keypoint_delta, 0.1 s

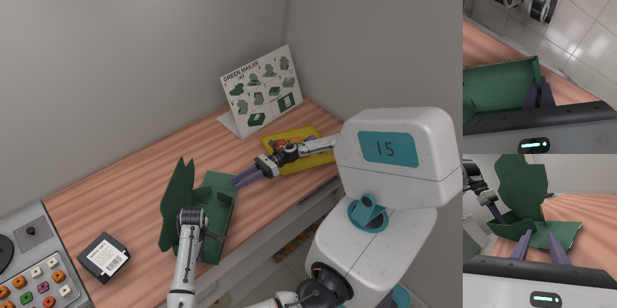R 13 1062 805, -87 21 -45, -33 43 84, 44. L -112 1076 505, 0 100 2, -23 2 -97, 9. Base. Camera 1108, 0 74 67, 100 0 0

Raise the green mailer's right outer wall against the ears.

R505501482481482524494493522 L498499490504501521499500504
